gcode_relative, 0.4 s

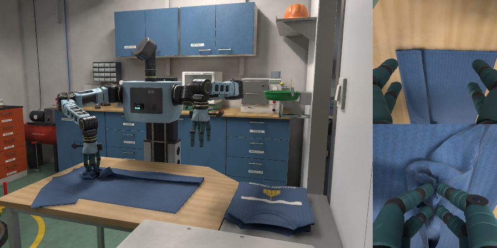R 459 -120 50, -8 0 -100, -96 -27 7, 0, tips 18 -8 132, 19 9 132, -19 8 132, -19 -9 132. L 458 412 221, 0 0 -100, 100 0 0, 98, tips 19 58 131, 19 -57 131, -19 -57 131, -19 57 131. Base. Camera 1672 752 493, -94 -31 -16, -32 95 0

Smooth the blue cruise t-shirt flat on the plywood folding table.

T1 G91 G1 X17.5 Y0.4 Z4.2 A0.3 B2.7 C3.0 S0.0
T2 G91 G1 X0.0 Y0.0 Z0.0 A0.0 B0.0 C0.0 S98.7
